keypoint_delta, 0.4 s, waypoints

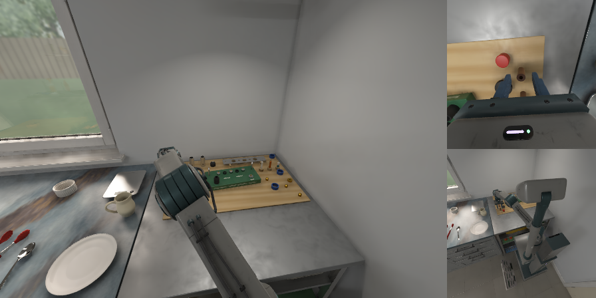R -226 576 588, 0 100 1, -99 0 -17, 44. Base. Camera 1539, 0 48 88, 100 0 0

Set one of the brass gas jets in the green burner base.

R501536502500501499500501500 B500500500
